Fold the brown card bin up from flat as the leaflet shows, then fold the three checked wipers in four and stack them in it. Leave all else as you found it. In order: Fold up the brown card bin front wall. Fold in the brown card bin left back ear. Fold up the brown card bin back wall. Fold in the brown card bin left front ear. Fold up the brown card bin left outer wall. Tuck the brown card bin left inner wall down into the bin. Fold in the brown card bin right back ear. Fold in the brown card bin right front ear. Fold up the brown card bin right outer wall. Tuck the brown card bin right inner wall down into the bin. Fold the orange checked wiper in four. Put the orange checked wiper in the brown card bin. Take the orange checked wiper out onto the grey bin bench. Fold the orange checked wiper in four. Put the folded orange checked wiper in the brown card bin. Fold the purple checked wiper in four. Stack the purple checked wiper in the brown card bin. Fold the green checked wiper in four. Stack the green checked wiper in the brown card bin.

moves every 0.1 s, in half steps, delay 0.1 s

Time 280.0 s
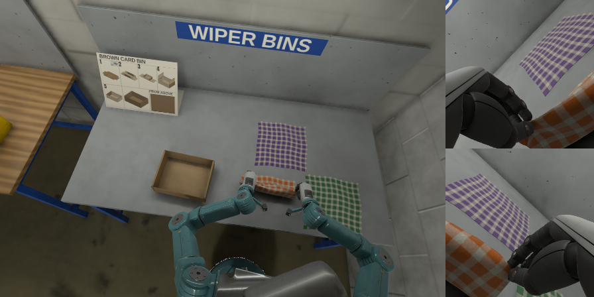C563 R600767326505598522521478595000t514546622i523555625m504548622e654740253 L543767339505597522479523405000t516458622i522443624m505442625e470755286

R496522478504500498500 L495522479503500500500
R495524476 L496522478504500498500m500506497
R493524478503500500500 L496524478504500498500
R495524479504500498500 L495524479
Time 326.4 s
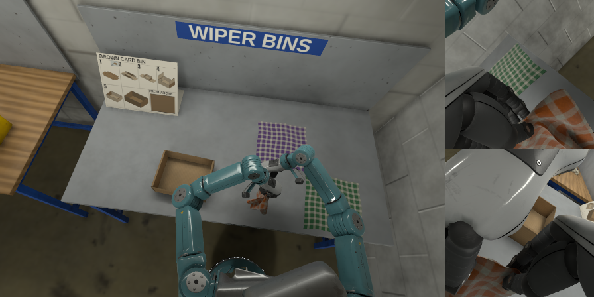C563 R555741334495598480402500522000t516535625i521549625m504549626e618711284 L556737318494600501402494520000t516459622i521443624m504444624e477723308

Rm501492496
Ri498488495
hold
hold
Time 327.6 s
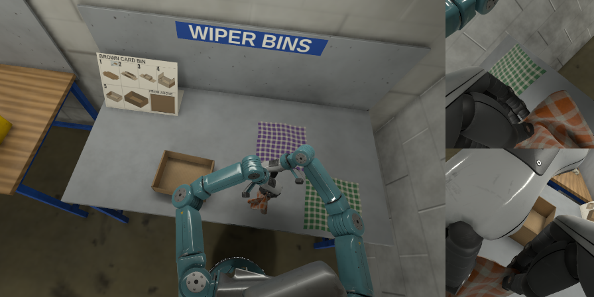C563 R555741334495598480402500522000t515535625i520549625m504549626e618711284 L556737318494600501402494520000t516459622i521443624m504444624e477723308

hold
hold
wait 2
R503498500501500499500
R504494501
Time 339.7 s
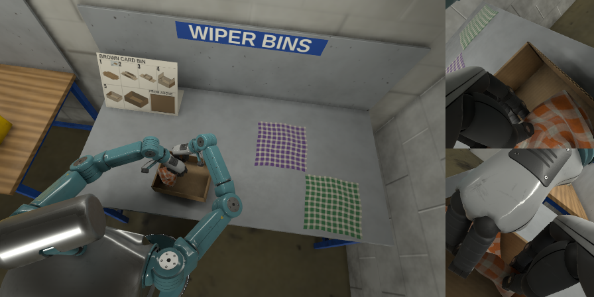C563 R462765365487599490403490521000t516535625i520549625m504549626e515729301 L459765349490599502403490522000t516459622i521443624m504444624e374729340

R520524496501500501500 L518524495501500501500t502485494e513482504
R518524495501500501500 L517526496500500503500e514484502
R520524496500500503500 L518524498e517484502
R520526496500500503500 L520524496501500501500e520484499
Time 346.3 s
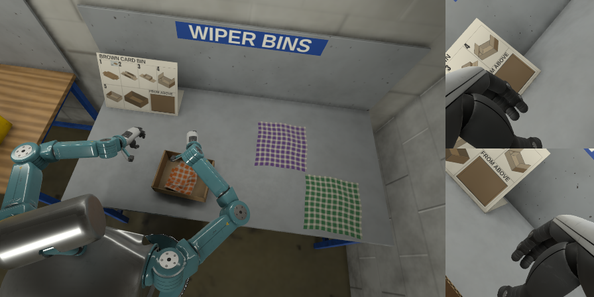C563 R474756384500598520504480598037t515521624i521573625m504573625e519730297 L411756390505598518471519406037t515479624i521427625m504427626e329714345

R482504508501518499500 L493504526503480500500
R492504503500510500500 L496502513501490499500
R496500502
R500500500500500500500
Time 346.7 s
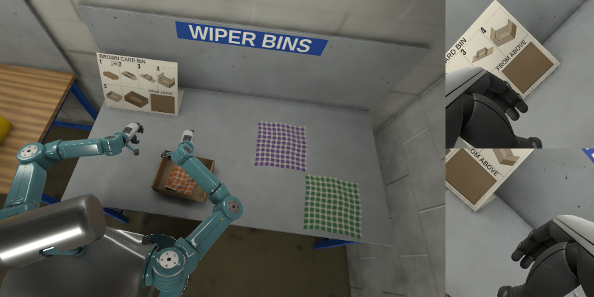C563 R471756386503598521515479597037t515521624i521573625m504573625e515732300 L410756394504598520483521404037t515479624i521427625m504427626e331715346

hold
R501500499 L503500500
R507498495500496500500 L508500494500506503500
R514498491500492500500 L516498488500514503500
R522498485499490499500 L529496480500524503500
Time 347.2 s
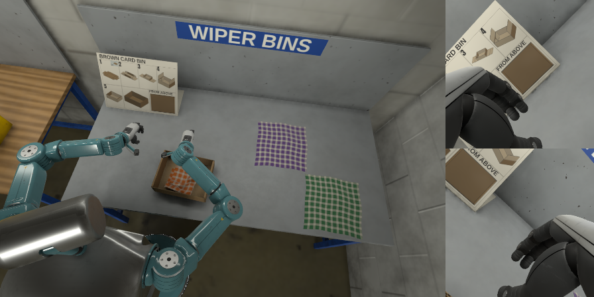C563 R472756385502598521513479597037t515521624i521573625m504573625e517731298 L411756393504598520479521404037t515479624i521427625m504427626e331715346

R527498482499488499500 L536496476499530504500i500501500m500501500e504488504
R530496481497484500500 L537496474497532506500e506486505
R530496481497484500500 L537496474497532506500e507490504
R530496481499484499500 L537498474499532504500t500499500e509492502
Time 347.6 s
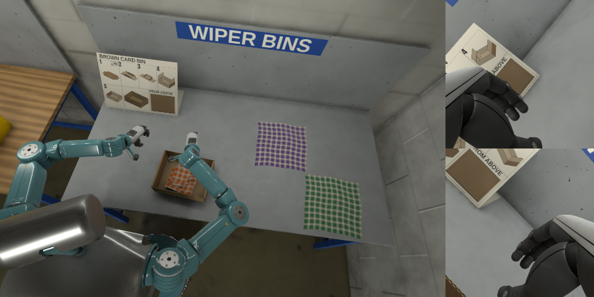C563 R478755381501598519503481598037t515521624i521573625m504573625e523729292 L418755388504598518458519411036t515479624i521428625m504428626e333713347

R532496480499486499500 L536498476499534504500i500501500m500501500
R532496480497486500500 L536498478499534504500t500497500i500503500m500502500
R530498481497484500500 L536500478499532504500t500499500i500501500m500501500
R530498481497484500500 L536500478497532506500t500497500i500502500m500501500
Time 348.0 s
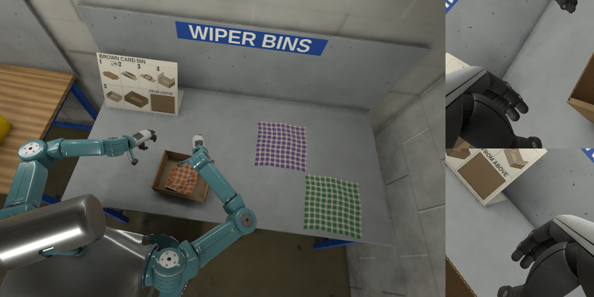C563 R484755377499598518492482598037t515521624i521573625m504573625e529726285 L426755383505598517437516424033t515477624i521430625m504429625e335711347

R532496480497486500500 L536500478497532506500t500501500i499500500
R532496480499486499500 L536498481499532504500t499500500i500499500
R530496481499484499500 L536498481499532504500i500501500
R529496480497484500500 L535500483499532504500i501500500
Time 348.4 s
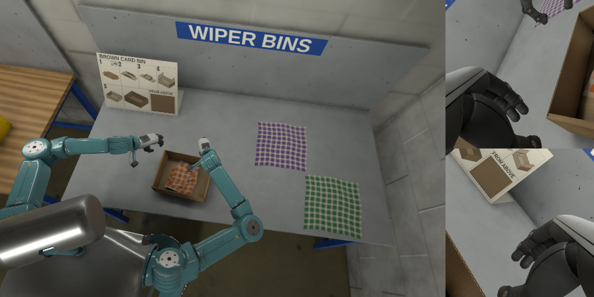C563 R491754373498599517480483597037t515521624i521573625m504573625e534723279 L434755378505599514420512442032t515477624i521430625m504430625e340709348

R530496481497486500500 L535500483499532504500
R532496480499486499500 L535500485499532504500t500499500e527486506
R532496480499484499500 L535500485499534504500m500501500
R530498481497484500500 L535504485500534503500t501497500i499503500m500502500
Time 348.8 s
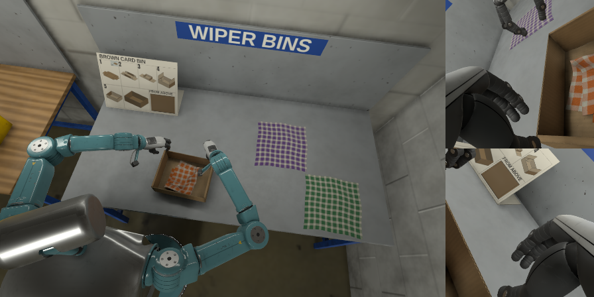C563 R497753368497599515469485594037t515521624i521573625m504573625e537720273 L442755374504599512408509463032t515477624i522430625m504430625e346707349

R530496481497486500500 L535506485501532501500t500499500i499501500m500501500
R529496480497486500500 L535510485503532503500
R530496479499484499500 L533512487503532503500
R532498480499484499500e509484481 L532516488503532503500
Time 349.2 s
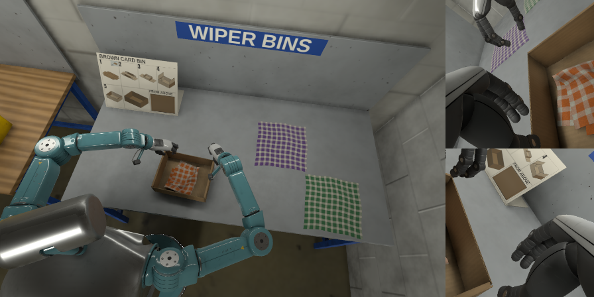C563 R504752364495599513458486590037t515521624i521573625m504573625e539718269 L449757371505599512401507487029t515475624i521431625m504431625e353709349

R530498481497486500500 L530520487503534503500
R530496481497486500500 L530520487503534503500
R530496481497484500500 L532520488502532504500t500501500
R530498481499484499500 L533522490502532504500t500499500m500501500
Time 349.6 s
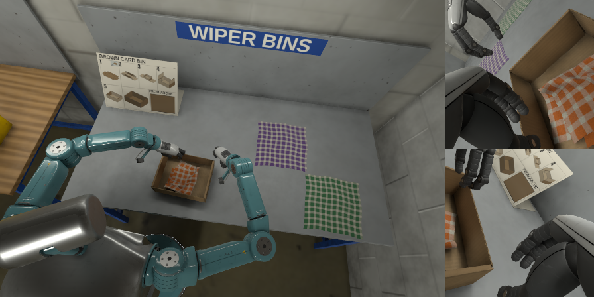C563 R510752360494599511448488585037t515521624i521573625m504573625e541716265 L456761369506599512401505512029t515475624i521431625m504431625e362712348

R529498480499486499500 L532522491503532503500
R523496483497488500500 L525518493501526501500t500499500
R516498488497492500500 L515514495501520501500
L507508498
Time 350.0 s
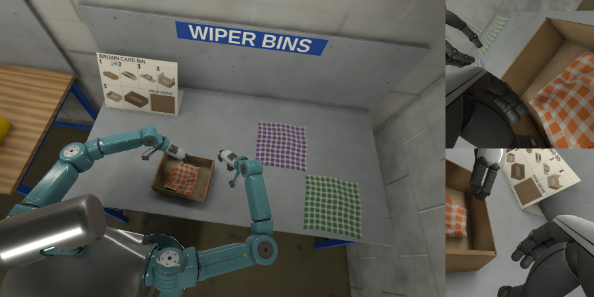C563 R516751356494599509440489579037t515521624i521573625m504573625e541715264 L462765367507599512405503532028t515475624i521431625m504432625e372715345

R503500500
hold
R500500500
L500502500
L500514503
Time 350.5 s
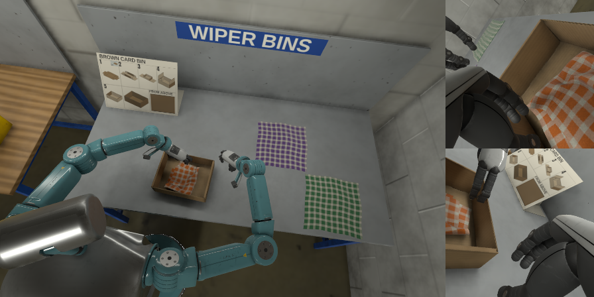C563 R516751355494599508440490579037t515521624i521573625m504573625e541715264 L463766367507599512406502535028t515475624i521431625m504432625e372716345

L500528506
L502542510
L502552510501500499500e512520489
L500550508
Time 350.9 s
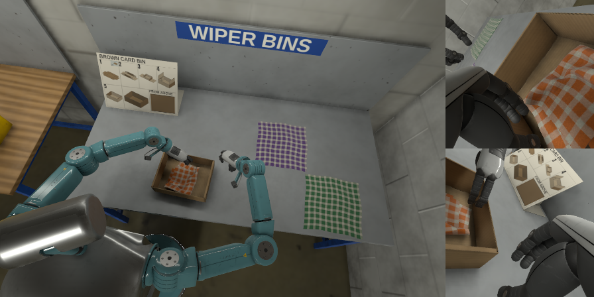C563 R516751355494599508440490579037t515521624i521573625m504573625e541714264 L463773368507599512406502535028t515475624i521431625m504432625e374719343

L502542507
L502534507
L500528506
L500520503
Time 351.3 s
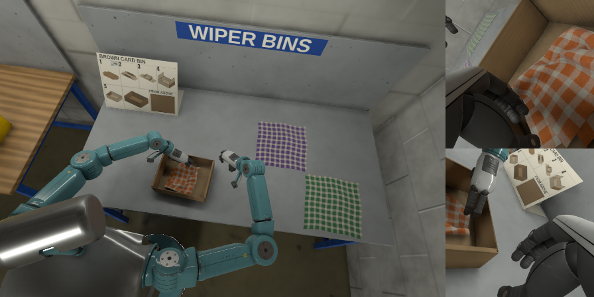C563 R517751355494599508440490579037t515521624i521573625m504573625e541714264 L463781370507599512406503535028t515475624i521431625m504432625e377723341

L501512501
hold
L500500500
hold
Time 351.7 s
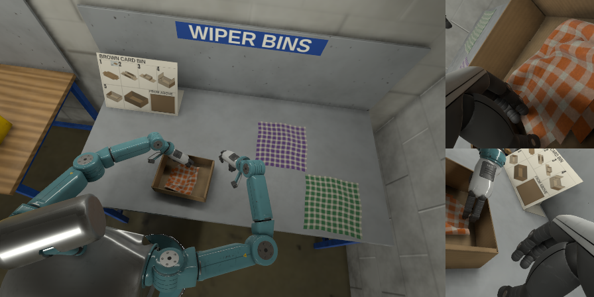C563 R516751355494599508440490579037t515521624i521573625m504573625e541714264 L463784370508599512406503535028t515475624i521431625m504432625e378724340

hold
hold
L500504500
L501506501
L501506501
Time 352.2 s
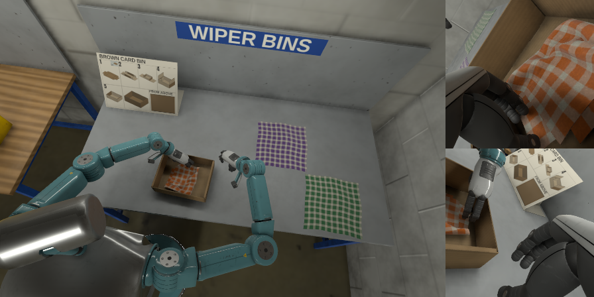C563 R516751355494599508440490579037t515521624i521573625m504573625e541714264 L463784370507599513406503535028t515475624i521431625m504432625e378724340

L500506500
L500506500
L500508500
Li501500500
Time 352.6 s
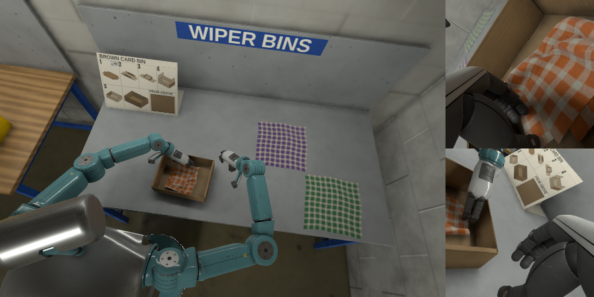C563 R516751355494599508440490579037t515521624i521573625m504573625e541714264 L464785370508599513406503535028t515475624i521431625m504432625e379725340

hold
L499508501
hold
Lt500500501
hold
Lt500498500i500503500m500502500
L500508500t500495499
L500508500500500503500t501488497i499508498m500505498
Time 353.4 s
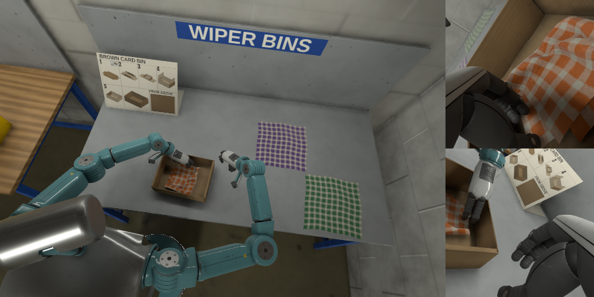C563 R516751355494599508440490579037t515521624i521573625m504573625e541714264 L464785370507599513406503535026t515474624i521433625m504433625e379724340

Lt501480494i499512496m500507497
Lt501481494i499513496m500507497
Lm500505499
Lt501493498
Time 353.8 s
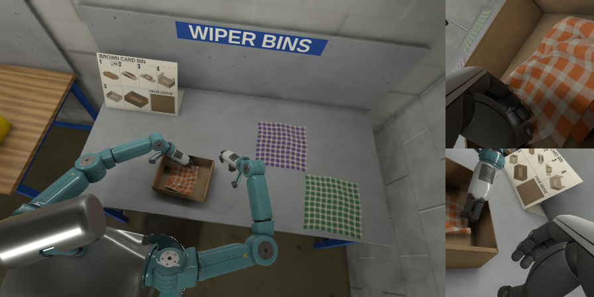C563 R516751355494599508440490579037t515521624i521573625m504573625e541714264 L464785370506599513406502535000t516455619i520444622m504440622e379725339

L499504501t500502502i500500501m500501501
L500506500t500508503i500497502m500499501
Lt500507503i500498502m500500501
Lt500504502
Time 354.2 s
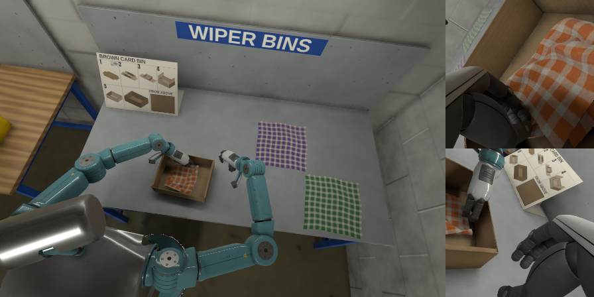C563 R516751355494599508440490579037t515521624i521573625m504573625e541714264 L464785370507599513406502535001t516459621i520445622m504441624e379725339

Lt500503502
L499508501t500500501
Lt500499500i500499501m500502500
L499506501t500497499i500500501
Lt501490497i500505499m500505499
Lt501487495i500507497m500505498
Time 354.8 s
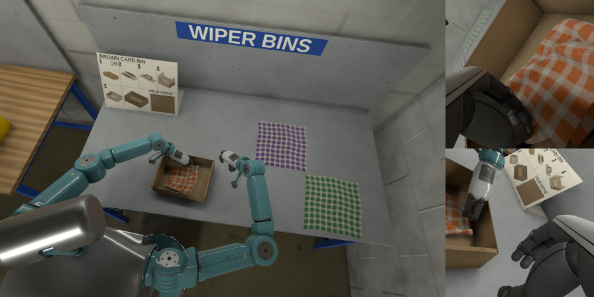C563 R516751355494599508440490579037t515521624i521573625m504573625e541714264 L464785370507599513406502535000t516457621i520446623m504443624e380725339

hold
Lt502490496i500508497m500503499
hold
L497508500
Lm501502500
L497508500t502490496
hold
Li499509497m500502499
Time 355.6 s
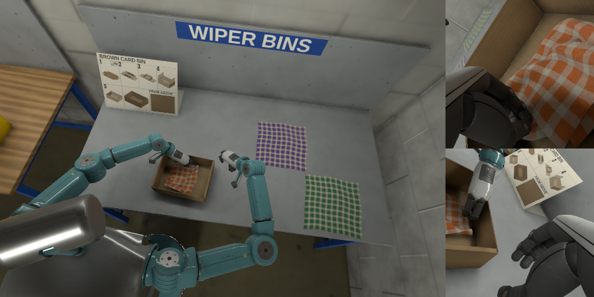C563 R516751355494599508440490579037t515521624i521573625m504573625e541714264 L464785370507599513406502535000t515454621i521447623m505448623e380725339

hold
Lm500503499
L500500500500500500500t502489496
hold
L499498499i499510496
L499490499t502494498i500506498m500501500
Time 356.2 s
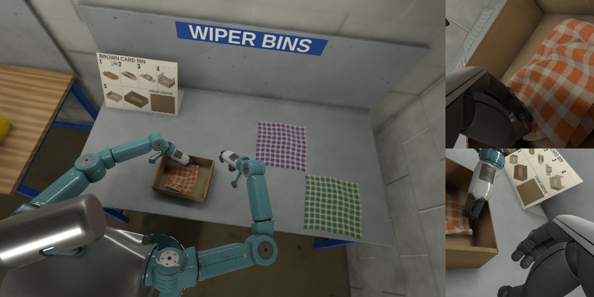C563 R516751355494599508440490579037t515521624i521573625m504573625e541714264 L464785370507599513406502535000t515454621i521446624m505448623e379725340

L500482497t501496499i500505499
L500476497t501499500i500503499m500500501
L498476496t501497499i500505499m500501500
L498478496t501494498i499506498m500502499
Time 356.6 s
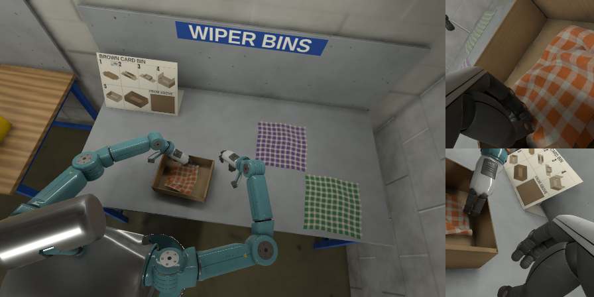C563 R516751355494599508440490579037t515521624i521573625m504573625e541714264 L463780370507599513406502535000t515455622i521446625m505448624e377723341

L500482497t500501502i500503501m500503501
hold
Lt501500500i500502499m499500500
L500500500t501491497i499509497m500503498
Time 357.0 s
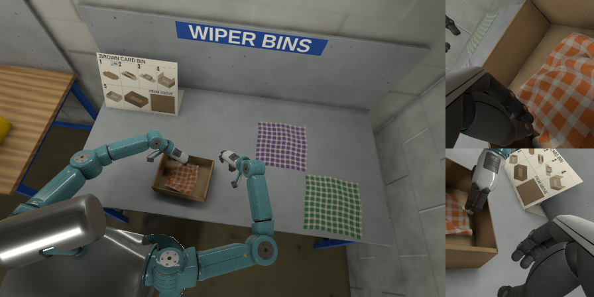C563 R516751355494599508440490579037t515521624i521573625m504573625e541714264 L463778369507599513406502535000t515457624i521447626m504450626e376722342

Lt501492497i499506497m500502498
Lt501498499i500503499m501500500
L503500500499498501500t501507501i500495500m500493501
Lt501505501i500498500m500497501
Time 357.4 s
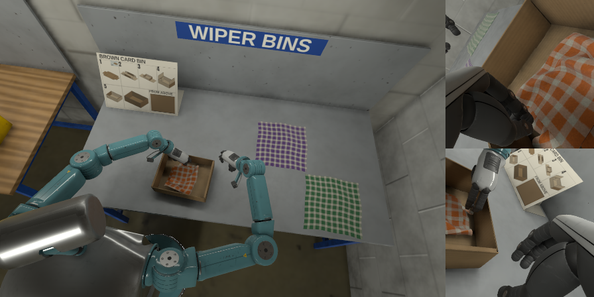C563 R516751355494599508440490579037t515521624i521573625m504573625e541714264 L464778369506599512406502534000t515457624i521447625m505448625e377721342

L506500500499500501500t500508501i500494500m499493501
L504502501497500500500t500503500i500498500m500498500
L503502500497498500500t500506500i500494500m500493500
L503502500497498503500t500502500i500497500m500498500
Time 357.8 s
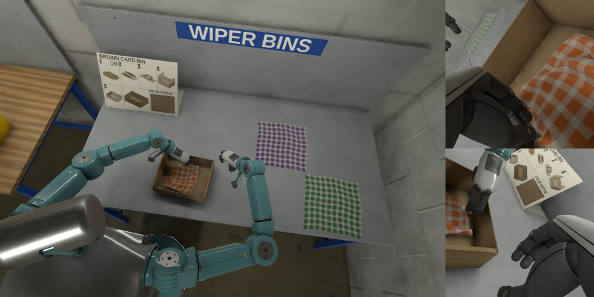C563 R516751355494599508440490579037t515521624i521573625m504573625e541714264 L464778369506599511406502533006t515464624i521442625m504442625e378721341

Lt500506500i500495500m500494500
L501500501497498500500t500502500i500498500m500498500
L500502503497498500500t500506500i500495500m500494500
L501504501t500502500i500497500m500498500
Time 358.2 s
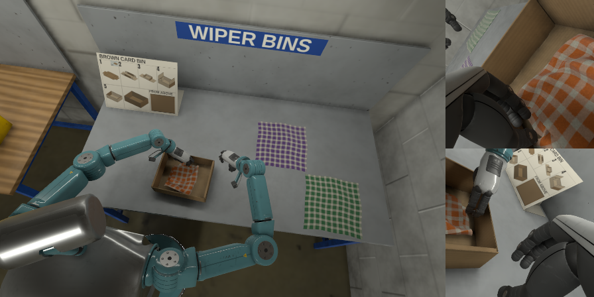C563 R516751355494599508440490579037t515521624i521573625m504573625e541714264 L465778369505599509405501532016t515468624i521438625m504438626e380721340

L503504503499498501500t500506500i500495500m500495500
L503504503t500508500i500493500m500493500
L500510503
L500520503
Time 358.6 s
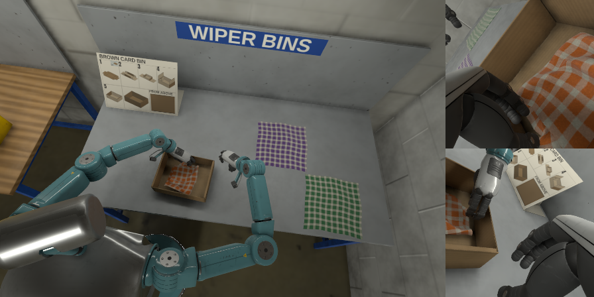C563 R516751355494599508440490579037t515521624i521573625m504573625e541714264 L465780370504600508405501532031t515476624i521430625m504430626e382721339

L500524503i500498500
L500520503
L501512501
hold
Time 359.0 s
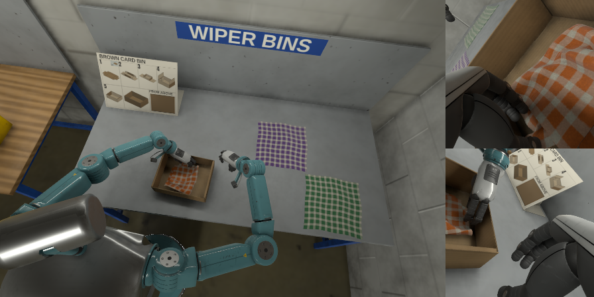C563 R516751355494599508440490579037t515521624i521573625m504573625e541714264 L465784370504600508405501532034t515478624i521429625m504429626e384723338

L500500500
hold
hold
L499502501
L499506501
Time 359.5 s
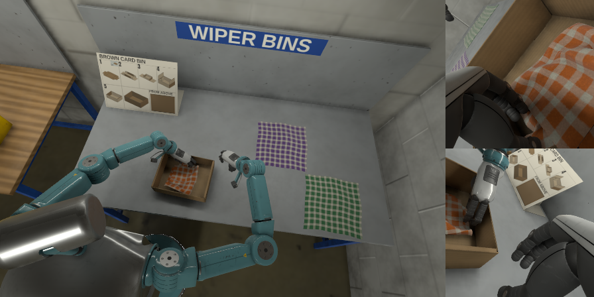C563 R516751355494599508440490579037t515521624i521573625m504573625e541714264 L465784370504600508405501532034t515478624i521429625m504429626e384723338

L500508500
L503506500
L501508501
hold
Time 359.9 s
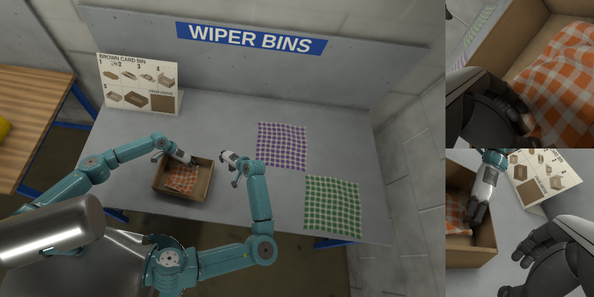C563 R516751355494599508440490579037t515521624i521573625m504573625e541714264 L465785370504600508405501532034t515478624i521430625m504429626e385724337

hold
hold
Li500498501
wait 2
Lt500499500i499500500m500501500
Lt501494499i500503499m500503499
Lt501489498i500506499m500504499
Lt501487497i500508498m500504498
